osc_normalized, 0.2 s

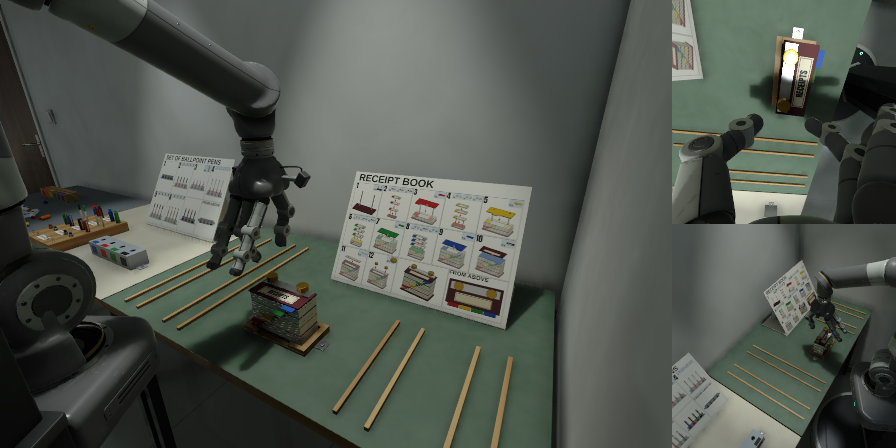R 312 -251 185, -1 0 -100, -91 41 1, 54, tips 0 -40 176, 30 118 163, 0 38 179, -30 113 167. Base. Camera -286 -436 449, 93 7 -35, 7 -100 -3

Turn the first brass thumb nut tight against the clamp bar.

[-0.001, -0.001, 0.181, 0.000, 0.000, 0.000, 0.08, 0.000, 0.000, 0.000, 0.000, 0.016, -0.012, 0.000, 0.000, 0.000, 0.000, 0.042, -0.038, 0.000, 0.000, 0.000]
